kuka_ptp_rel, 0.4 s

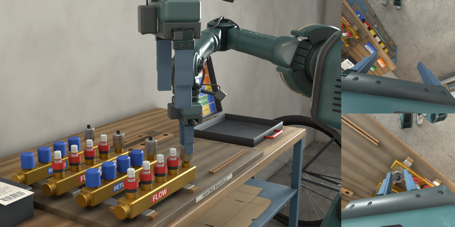R joints 110 62 -114 125 -86 80 -124, 368 -249 122, 0 0 -100, -6 100 0, 31. L joints 134 33 -119 74 -55 98 -146, 504 230 362, 0 0 -100, 0 100 0, 110. Torso joints 419. Base. Camera 634 842 480, -20 -95 -24, -98 20 0

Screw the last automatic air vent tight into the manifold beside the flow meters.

R: PTP_REL {A1 0.29, A2 -0.22, A3 -1.22, A4 -0.02, A5 -0.41, A6 -0.84, A7 21.04}
R: GRIP(23.8)
L: PTP_REL {A1 -0.08, A2 -0.06, A3 -0.01, A4 -0.02, A5 -0.02, A6 -0.06, A7 0.02}
